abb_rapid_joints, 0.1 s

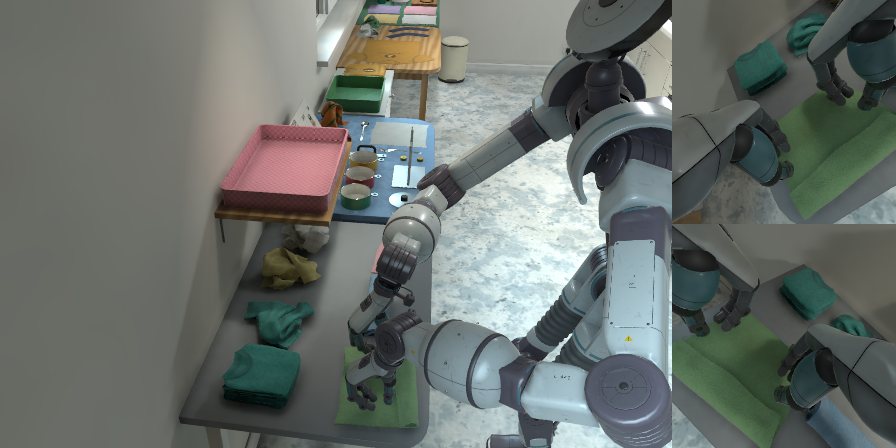R joints 60 8 -77 95 30 -86 64, 520 230 801, -30 -3 -95, 92 26 -30, 18, tips 21 39 153, 30 77 155, 6 77 154. L joints 31 71 -44 113 52 -57 38, 503 390 799, -31 -2 -95, -95 8 30, 17, tips 21 -39 153, 30 -77 154, 6 -77 155. Torso joints 535. Base. Camera 456 1285 1892, 13 -82 -56, -99 -15 -1
T_ROB_R: MoveAbsJ [59.8,7.8,-77.4,94.9,30.0,-85.9,64.2], vmax, fine, tool0;
T_ROB_R: g_MoveTo 17.5;
T_ROB_R: Set_thumb [21.3,38.7,153.2];
T_ROB_R: Set_index [29.7,76.7,155.0];
T_ROB_R: Set_middle [6.0,76.6,153.9];
T_ROB_L: MoveAbsJ [30.9,70.6,-44.2,113.0,51.8,-57.1,37.6], vmax, fine, tool0;
T_ROB_L: g_MoveTo 17.4;
T_ROB_L: Set_thumb [21.4,-39.3,153.5];
T_ROB_L: Set_index [29.8,-76.9,154.5];
T_ROB_L: Set_middle [5.6,-77.2,154.6];
Set_torso [534.8];
Set_base [0.0,0.0,0.0];

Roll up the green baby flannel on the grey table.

T_ROB_R: MoveAbsJ [59.8,7.9,-77.3,94.9,30.0,-85.9,64.2], vmax, fine, tool0;
T_ROB_R: g_MoveTo 19.6;
T_ROB_R: Set_thumb [21.2,38.6,153.0];
T_ROB_R: Set_index [29.7,78.7,155.0];
T_ROB_R: Set_middle [6.0,78.6,154.9];
T_ROB_L: MoveAbsJ [30.5,70.9,-44.1,113.4,51.1,-56.5,38.1], vmax, fine, tool0;
T_ROB_L: g_MoveTo 18.8;
T_ROB_L: Set_thumb [21.4,-39.1,153.0];
T_ROB_L: Set_index [29.8,-77.9,154.5];
T_ROB_L: Set_middle [5.6,-78.2,154.6];
